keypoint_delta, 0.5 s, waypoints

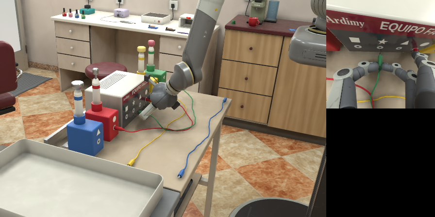R -41 604 1254, -52 76 40, 44 -17 88, 5, tips 0 -17 159, 30 92 177, 0 12 161, -30 93 177. Camera 651, 2 42 91, 100 -5 0

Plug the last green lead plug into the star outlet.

R482499508502499504497501494t500512493i500501499m500481488r500501500
